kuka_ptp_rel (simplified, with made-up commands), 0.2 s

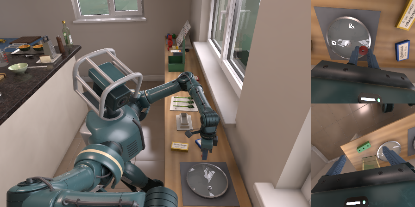R joints 8 127 3 94 128 -98 5, 339 -466 277, 0 0 -100, 0 100 0, 110. L joints 114 19 -104 94 113 -83 70, 442 39 120, -1 0 -100, 0 100 0, 25. Torso joints 246. Base. Camera 389 -681 859, -19 82 -54, 98 21 -4

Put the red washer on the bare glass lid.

R: PTP_REL {A1 0.05, A2 -0.05, A3 -0.06, A4 0.14, A5 -0.05, A6 0.08, A7 0.07}
L: PTP_REL {A1 -2.10, A2 -7.53, A3 -0.02, A4 -7.72, A5 -0.10, A6 0.54, A7 -0.13}
L: GRIP(14.2)
